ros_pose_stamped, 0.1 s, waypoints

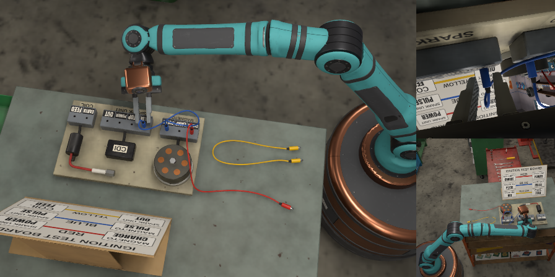R 836 448 73, -42 79 -44, -88 -47 0, 21. Base. Camera 414 952 1436, 15 -36 -92, -90 -43 1
pose: {position: {x: 0.8362, y: 0.4481, z: 0.0726}, orientation: {x: -0.728, y: 0.435, z: 0.454, w: 0.272}}
gripper: {position: 0.0212}
base: {forward: 0.0000, left: 0.0000, turn_left: 0.000}

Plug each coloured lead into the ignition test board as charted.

pose: {position: {x: 0.8415, y: 0.4101, z: 0.1112}, orientation: {x: -0.724, y: 0.475, z: 0.419, w: 0.275}}
gripper: {position: 0.0282}
base: {forward: 0.0002, left: -0.0003, turn_left: 0.000}
